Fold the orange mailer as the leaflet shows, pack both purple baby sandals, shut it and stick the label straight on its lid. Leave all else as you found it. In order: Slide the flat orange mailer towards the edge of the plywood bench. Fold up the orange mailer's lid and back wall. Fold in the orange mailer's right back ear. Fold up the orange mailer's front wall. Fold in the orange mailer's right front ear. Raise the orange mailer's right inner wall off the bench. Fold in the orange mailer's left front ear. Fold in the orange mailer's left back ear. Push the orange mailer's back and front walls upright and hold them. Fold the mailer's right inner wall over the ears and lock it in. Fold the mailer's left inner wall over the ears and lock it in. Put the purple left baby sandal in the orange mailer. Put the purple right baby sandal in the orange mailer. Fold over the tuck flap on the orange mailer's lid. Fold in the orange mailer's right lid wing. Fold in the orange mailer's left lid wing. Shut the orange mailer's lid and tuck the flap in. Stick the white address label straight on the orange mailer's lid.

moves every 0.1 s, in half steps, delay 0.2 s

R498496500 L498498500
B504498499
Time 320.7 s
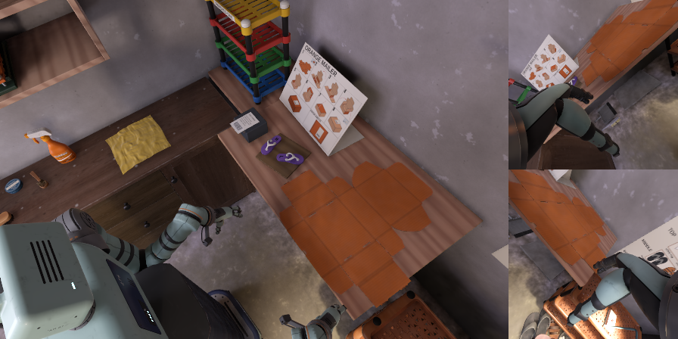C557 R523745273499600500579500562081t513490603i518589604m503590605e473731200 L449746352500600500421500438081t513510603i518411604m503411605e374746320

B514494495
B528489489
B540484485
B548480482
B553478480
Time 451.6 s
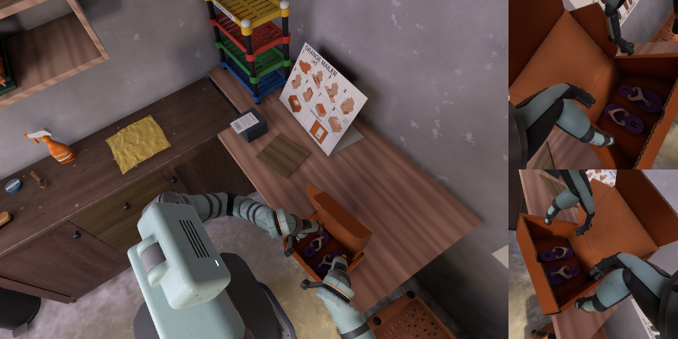C557 R533745306500600500544500590047t513510605i518569605m504570605e548708215 L517749338501600501406501466062t512498605i517424605m504423605e448746371

hold
R496496501
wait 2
L467490534498512500500t500497500i500504500m500505500
R495500507500502500500 L436484566500524500500
R484510539500514498500 L430482577501528492500t500497500i500504500m500505500
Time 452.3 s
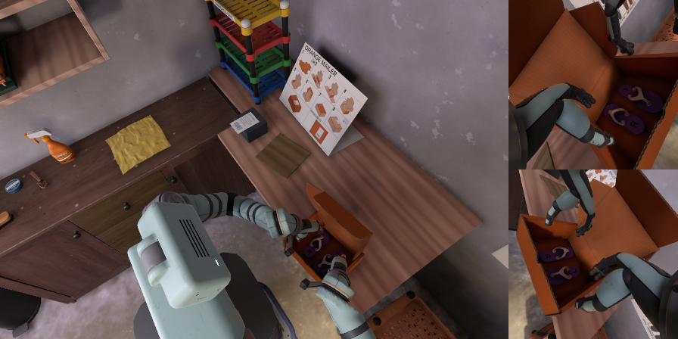C557 R533744307500600500544500590047t513510605i518569605m504570605e548708216 L517749338501600501406501466062t512498605i517424605m504423605e448746371

R476524575500526498500 L438484575501526480500t500497500i500504500m500505500
R475530591500532500500 L459490570499522460500t500497500i500504500m500505500
R476532587500532500500 L478494565498518441500t500497500i500504500m500505500
R485552565500526500500 L486494561504510428500t500497500i500505500m500505500
R495572541500520500500e475542547 L488494559509502421500t500496500i500505500m500505500
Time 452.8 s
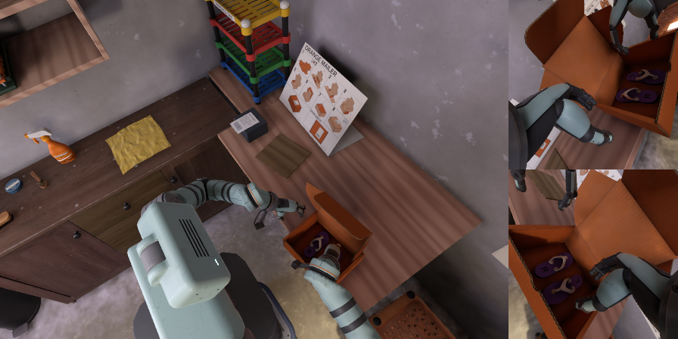C557 R530749320499600500558501581047t513510605i518569605m504570605e548715234 L503746357517599499402517488052t513494605i517430605m504431605e418745386

R499576520500514500500 L490498559509502421500i500505500m500505500
R502572510500508500500 L490500561507506424500t500496500i500505500m500505500
R503564504 L492502562506508426500t500496500i500505500m500505500
R502554502 L498502561505508432500t500496500i500506500m500505500
R500542500 L521502549503504457500t500495500i500506500m500505500
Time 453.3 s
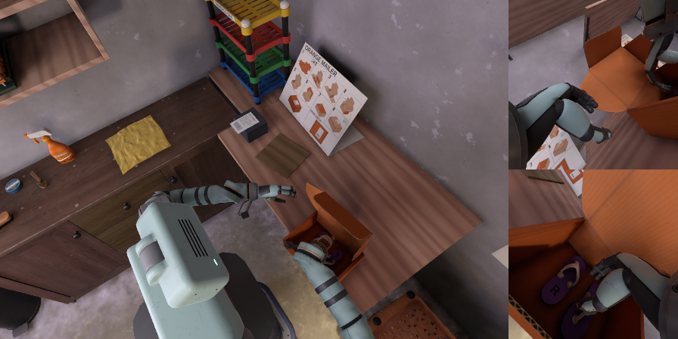C557 R528767331499600498571502570047t513510605i518569605m504570605e542726247 L502744374576565500435576498040t513490605i517437606m504438605e382745376

R497536496 L545500537t500495500i501506500m500505500
R499534494 L560498532t500495500i501506500m500505500
R501532494i500501501 L560498530498500500500t500494500i500506500m500505500
L540500520t500494500i500506500m500505500
Ri500501502 L515500508t500494500i500506500m500505500
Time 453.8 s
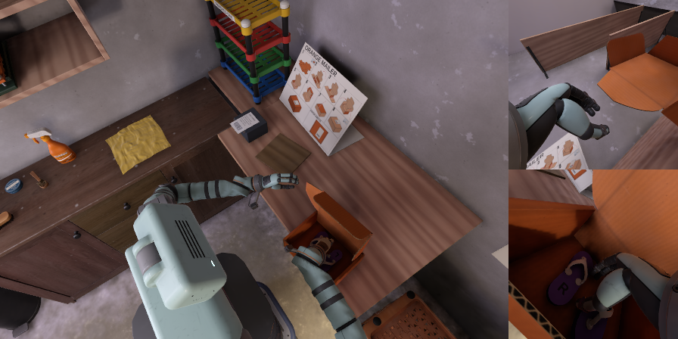C557 R528774332501600502571498570048t513510605i518570604m504570605e540730245 L511743387593537498463593502024t513483605i518446606m504446605e393743384

Lt500494500m500505500
Lt500494500
Lt500494500
Ri501501502 Lt500494500
L506500501t500494498i499504498m500502499
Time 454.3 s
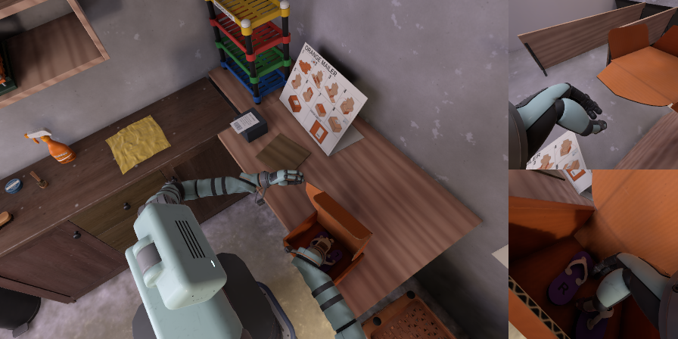C557 R528774332502600503571497570048t513509605i517570604m504570605e540730245 L514743389593537498463593501010t513475605i518452606m504452605e394743384

L510502500t500497500i500500499m499500500
hold
L507500503i500498501m500499500
R501530496i500501502 Li500499501
hold
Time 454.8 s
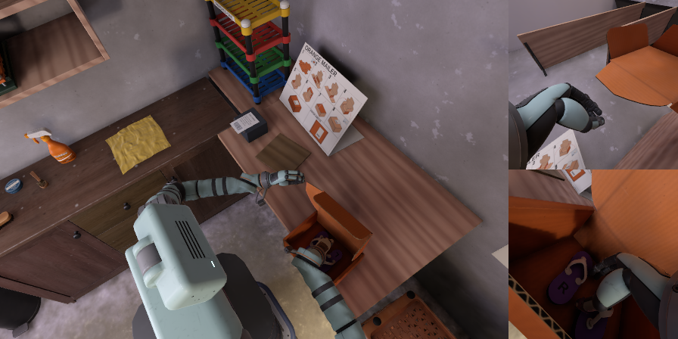C557 R528774332502600503571496570048t513509605i518570605m504570605e540730245 L515743389593537498463593501003t513469605i518454604m503454605e395744384

hold
hold
hold
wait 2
R503528495491500506500i501500500 L531500491
R503526495492500503500i501499500 L553500479
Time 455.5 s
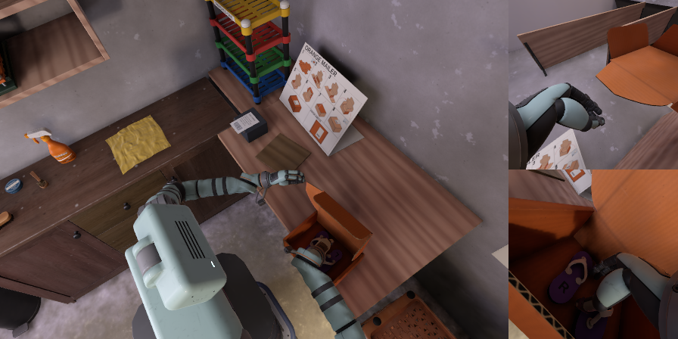C557 R527774332502600504571496570048t513509605i518570606m504570605e540730245 L515743389593537498463593501004t513469605i518453605m504453605e395744384

L550500471
L533498466
Ri500499500 L500498465
L472496466
L461498464
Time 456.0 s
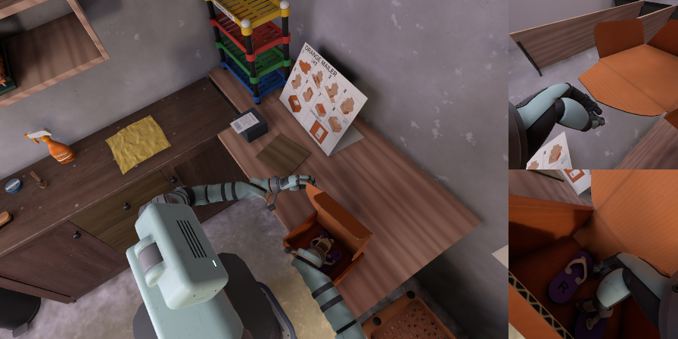C557 R528774332503600504571495570048t513509605i518570606m504570605e540730245 L524743382593537498463593501004t513469605i518453605m504453605e403748381

L463498460
L468496455
L476496451
L483496448
Ri499498501 L491496445
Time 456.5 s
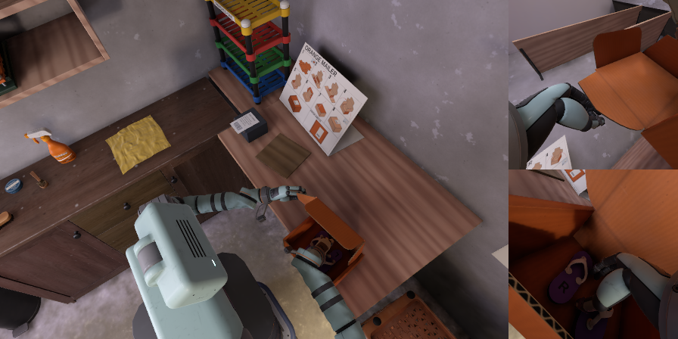C557 R528774332503600504571495570048t513509605i518570605m504570605e540730245 L514743371593537498463593501003t513469605i518453605m504453605e394752372

L501496445
L513496447
L526494453500500500500
Ri500497502 L538494461i501498500
L548494470
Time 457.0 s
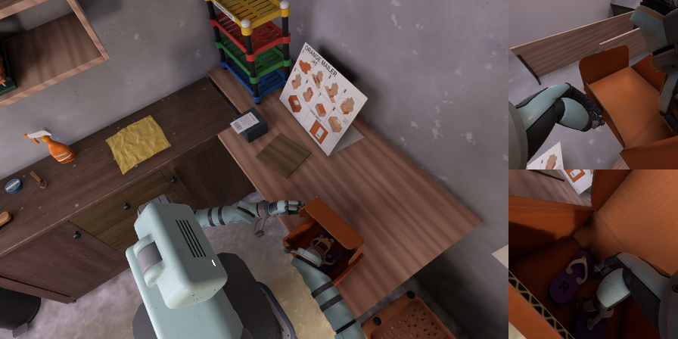C557 R528774332503600504571495570048t513509605i517571605m504570605e540730245 L514742357593537498463593501003t513469605i517454605m504453605e392757361

Ri500496502 L556492480
Ri500496501 L558492492
Ri500495500 L559494500i500497501
L558496508
L553498515m500499501
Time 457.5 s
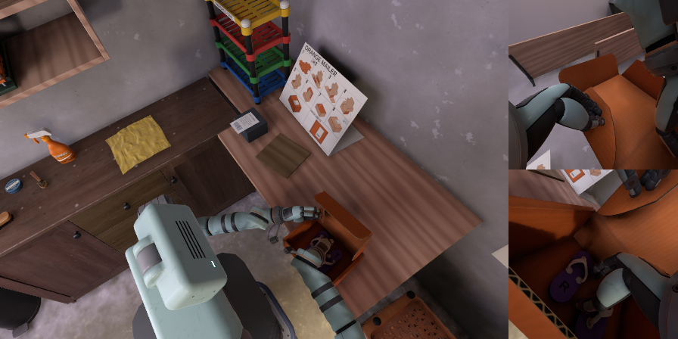C557 R528774332503600504571495570049t513509605i518571606m504570605e540730245 L527740351593537498463593501003t513469605i518454604m504453605e406761355

Ri500495500 L539500514i500500501
Ri500494500 L520500509i500501500m500497502
L489500496m499496503
L464500480
L449500472m499496502
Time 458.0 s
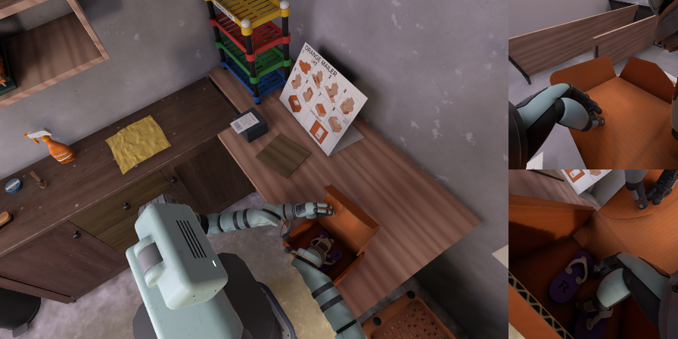C557 R528774332503600504571495570048t513509605i518571605m504570605e540730245 L536740353593537498463593501003t513469605i518452606m504455604e416761357

Ri499494501 L440500472
L436500472m500498500
L441500474
L465498484m501502499
L489498494
